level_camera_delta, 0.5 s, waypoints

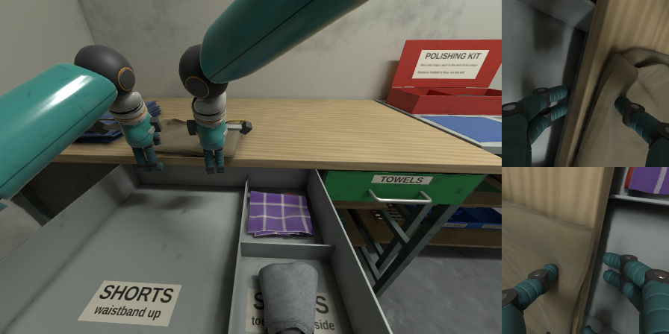R -94 233 407, -11 88 47, 14 48 -87, 52, tips 0 -41 146, 12 28 147, -12 29 147. L -253 234 418, -14 88 46, -15 -48 86, 56, tips 0 44 146, 12 -29 147, -12 -29 147. Base. Head 0 33. Camera 1056, 0 54 84, 100 0 0

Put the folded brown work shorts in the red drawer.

R494501494512500500483t500510500i500497499m500497500 L495500492514499499485t500493500i500504500m500504500 B500500500
